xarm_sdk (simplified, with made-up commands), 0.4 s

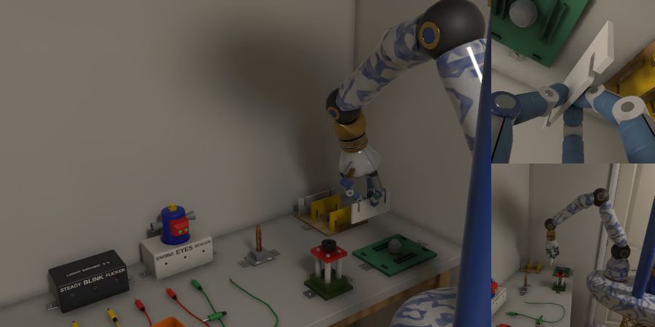R 501 85 109, 12 -31 -95, 91 41 -2, 0, tips 0 -12 146, 5 3 146, -6 3 145. Camera -577 492 639, 93 -11 -36, -13 -99 -4
arm.set_servo_cartesian([500.6, 84.7, 109.4, -178.9, 19.0, 114.3])
arm.set_gripper_position(2)
arm.move_thumb(0.0, -12.3, 145.7)
arm.move_index(5.0, 2.8, 145.6)
arm.move_middle(-5.5, 3.2, 145.4)

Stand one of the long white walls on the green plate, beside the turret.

arm.set_servo_cartesian([456.1, 64.8, 69.1, -177.6, 19.5, 114.1])
arm.set_gripper_position(106)
arm.move_thumb(0.0, 7.3, 133.9)
arm.move_index(-19.5, -11.7, 124.9)
arm.move_middle(18.2, -10.7, 125.7)
